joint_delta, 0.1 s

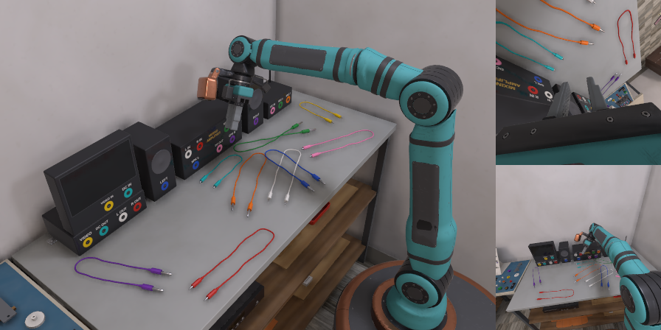R joints 3 6 91 30 90 -63, 700 80 209, -8 51 -86, -83 44 34, 29. Camera -19 1035 955, 45 -66 -60, -83 -56 -2

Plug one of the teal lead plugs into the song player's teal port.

R518514554611465271500
